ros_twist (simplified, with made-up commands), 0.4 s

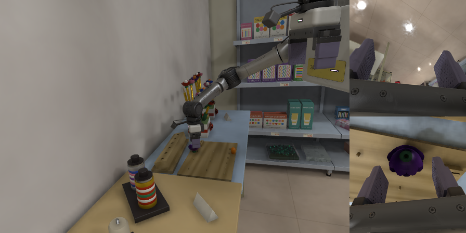R 577 -176 62, 0 0 -100, 4 -100 0, 70. L 342 327 466, 0 0 -100, 0 -100 0, 94. Base. Camera 644 832 525, 2 -95 -30, -100 1 -9

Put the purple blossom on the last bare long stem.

right_twist: {linear: {x: 0.014, y: 0.002, z: -0.052}, angular: {x: 0.00, y: 0.00, z: 0.00}}
right_gripper: {position: 0.070}
left_twist: {linear: {x: 0.000, y: 0.000, z: 0.000}, angular: {x: 0.00, y: 0.00, z: 0.00}}
left_gripper: {position: 0.094}
cmd_vel: {linear: {x: 0.000, y: 0.000}, angular: {z: 0.000}}
